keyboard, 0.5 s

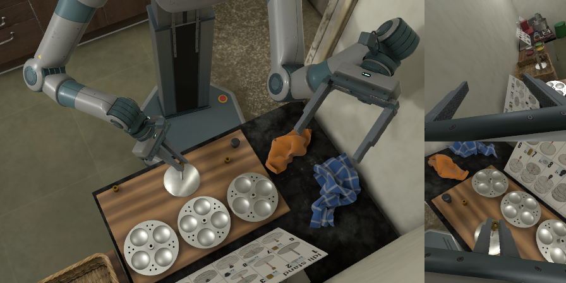R -43 1205 498, 58 77 -25, -39 0 -92, 17. L 267 756 368, -56 29 -77, -67 40 63, 128. Camera 1355, 4 90 43, 100 -4 0

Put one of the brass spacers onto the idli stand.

R> f33 w1 k1 l1 x16
